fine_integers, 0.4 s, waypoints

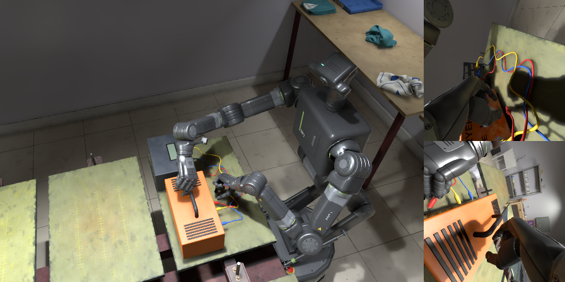R 621 81 170, 50 17 -85, -32 95 0, 16, tips 15 24 124, 15 69 125, 6 43 74, -10 40 66, -21 39 59. L 466 56 51, 60 3 -80, -5 100 0, 10, tips 15 -29 124, 15 -64 125, 7 -44 74, -10 -40 66, -22 -39 60. Base. Camera 712 876 1286, -17 -66 -73, -97 25 1
62135,8083,16964,-4242,25551,1188,1640,1494,2448,12425,1496,6860,12518,612,4316,7381,-978,4032,6619,-2141,3921,5944,46609,5627,5087,-588,24926,247,974,1514,-2928,12413,1534,-6401,12536,662,-4404,7408,-984,-4004,6582,-2155,-3892,5961,0,0,0

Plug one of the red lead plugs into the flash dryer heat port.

62048,8089,17035,-4241,25551,1193,1660,1507,2436,12428,1466,6906,12503,666,4312,7334,-966,4036,6475,-2113,3936,5932,46609,5627,4887,-188,25015,358,1180,1515,-2728,12413,1534,-6701,12536,659,-4395,7432,-986,-4007,6618,-2127,-3897,5999,-78,-22,-1
